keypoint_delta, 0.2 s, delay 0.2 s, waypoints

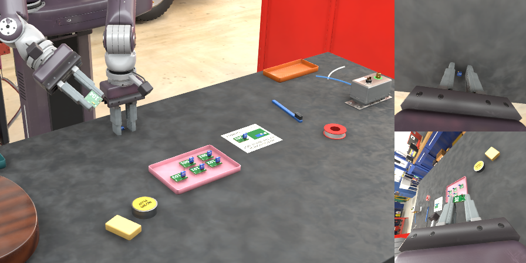R -207 563 1174, 77 54 -35, -63 55 -55, 24. L -164 712 1335, 1 100 1, -84 1 -55, 28. Camera 1585, 1 48 88, 100 -2 0

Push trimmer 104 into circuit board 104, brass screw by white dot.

R503501503494505495506494505 L513478501524501515477501485
